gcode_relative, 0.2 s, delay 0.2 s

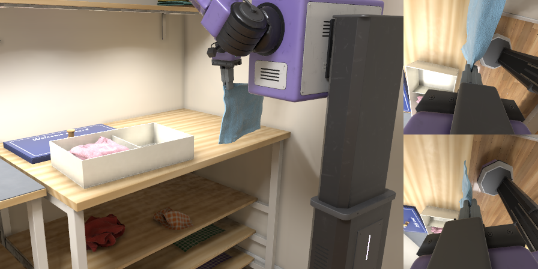R 437 -193 255, -3 17 -99, -87 -49 -6, 6. L 407 1 254, 1 -14 -99, -99 -16 1, 5. Base. Camera -631 872 455, 78 -57 -27, -59 -81 1

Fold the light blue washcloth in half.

T1 G91 G1 X0.0 Y0.0 Z0.0 A0.0 B0.0 C0.0 S4.9
T2 G91 G1 X0.0 Y0.0 Z0.0 A0.0 B0.0 C0.0 S0.0
